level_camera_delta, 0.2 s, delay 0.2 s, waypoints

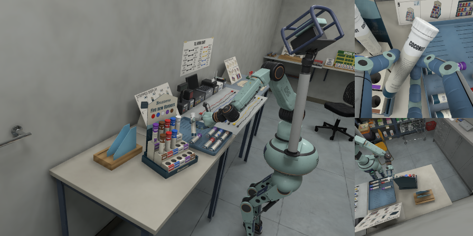R 177 655 1386, -65 56 52, 76 41 51, 18, tips 0 -31 148, 8 6 146, -6 7 146. Base. Camera 853, 4 41 91, 99 -11 0

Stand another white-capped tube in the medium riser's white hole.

R460490440545462519486t500528488i497484494m503484494 B500500500
